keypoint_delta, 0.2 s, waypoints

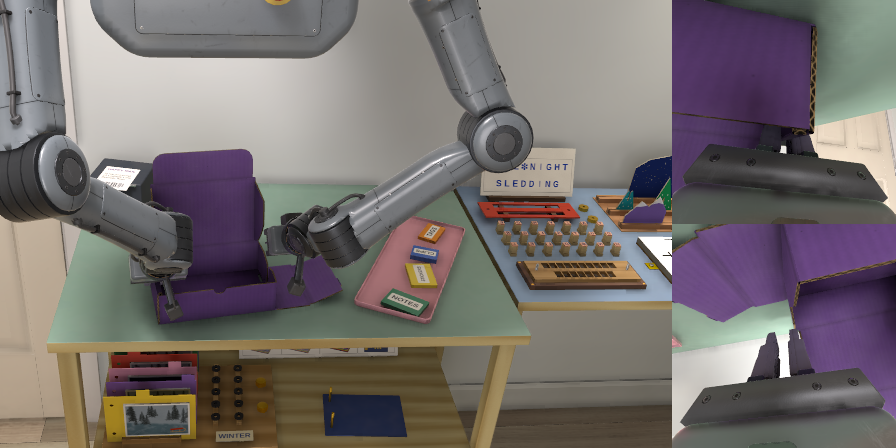R -45 774 1238, -30 61 73, -94 -5 -35, 17. L -271 827 1182, -24 71 67, -95 -3 -31, 13. Base. Camera 870, 4 50 86, 100 -8 0

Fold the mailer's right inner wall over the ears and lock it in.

R548492535488518483470508469 L501500500503500502494501499 B500500500
